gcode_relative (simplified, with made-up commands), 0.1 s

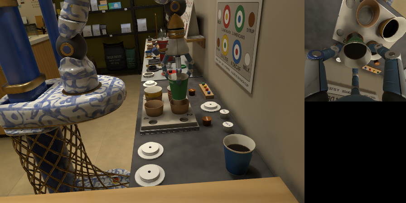R 454 -37 183, 0 0 -100, 6 100 0, 72, tips 0 -43 146, 37 22 146, -39 23 146. Base. Camera 369 -808 453, -3 90 -43, 100 -1 -9

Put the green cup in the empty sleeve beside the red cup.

G91 G1 X0.6 Y-0.9 Z-2.1 A0.0 B0.0 C0.0 S57.1
